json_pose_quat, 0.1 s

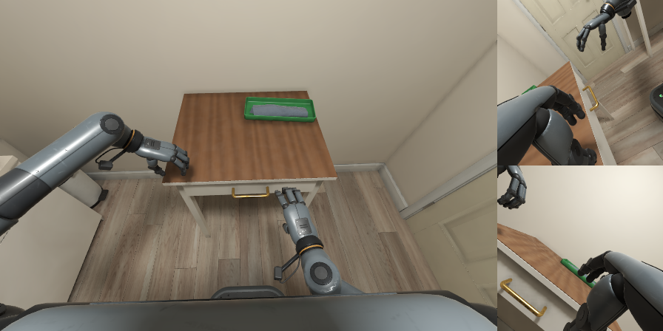R 373 -116 863, 62 9 -78, 77 11 62, 90, tips 16 -7 124, 28 100 125, 6 100 124, -17 100 121. L 498 234 902, 0 -5 -100, -9 99 -5, 50, tips 17 -14 123, 27 -80 125, 6 -80 124, -16 -80 121. Base. Head -2 54. Camera 123 -2 1440, 59 -2 -81, -3 -100 0
{"right": {"position": [0.373, -0.116, 0.863], "rotation": [0.214, 0.618, 0.713, 0.252], "gripper": 0.090, "thumb": [0.016, -0.007, 0.124], "index": [0.028, 0.100, 0.125], "middle": [0.006, 0.100, 0.124], "ring": [-0.017, 0.100, 0.121]}, "left": {"position": [0.498, 0.234, 0.902], "rotation": [0.001, -0.047, 0.999, -0.027], "gripper": 0.050, "thumb": [0.017, -0.014, 0.123], "index": [0.027, -0.080, 0.125], "middle": [0.006, -0.080, 0.124], "ring": [-0.016, -0.080, 0.121]}, "base": [0.000, 0.000, 0.000], "head": [-0.029, 0.942]}

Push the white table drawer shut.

{"right": {"position": [0.366, -0.126, 0.873], "rotation": [0.209, 0.615, 0.719, 0.248], "thumb": [0.017, -0.007, 0.124]}, "left": {"index": [0.027, -0.079, 0.125], "middle": [0.006, -0.079, 0.124], "ring": [-0.016, -0.079, 0.121]}, "head": [-0.031, 0.943]}
